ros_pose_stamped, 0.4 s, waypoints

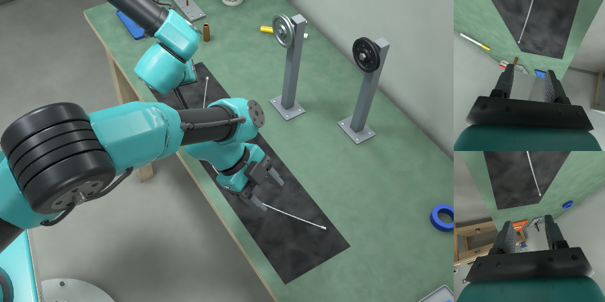R 649 -193 132, 50 -38 -78, 79 56 23, 53. L 582 171 133, 34 54 -77, -94 23 -25, 53. Camera 376 -722 1064, 20 56 -80, 94 -34 0
right_pose: {position: {x: 0.6491, y: -0.1927, z: 0.1320}, orientation: {x: 0.465, y: 0.821, z: -0.044, w: 0.327}}
right_gripper: {position: 0.0526}
left_pose: {position: {x: 0.5823, y: 0.1708, z: 0.1333}, orientation: {x: -0.610, y: 0.715, z: 0.101, w: 0.325}}
left_gripper: {position: 0.0526}

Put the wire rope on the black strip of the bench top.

right_pose: {position: {x: 0.6416, y: -0.1949, z: 0.1446}, orientation: {x: 0.465, y: 0.822, z: -0.045, w: 0.326}}
left_pose: {position: {x: 0.5751, y: 0.1692, z: 0.1455}, orientation: {x: -0.611, y: 0.715, z: 0.104, w: 0.324}}
